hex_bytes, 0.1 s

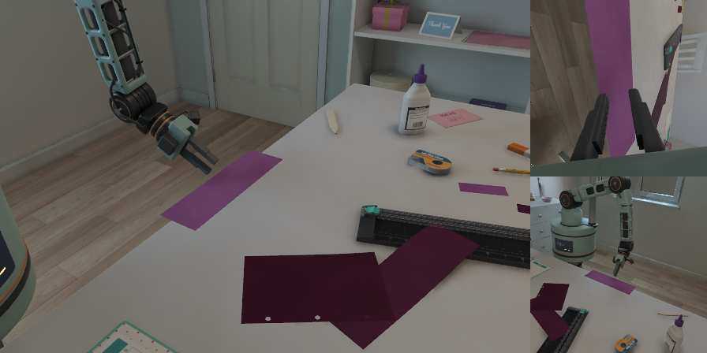R -121 486 819, 76 56 -34, 52 -83 -22, 24. Camera 511, -1 53 85, 100 3 0

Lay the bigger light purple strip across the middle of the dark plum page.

7FD7B28277A17A483FB1A
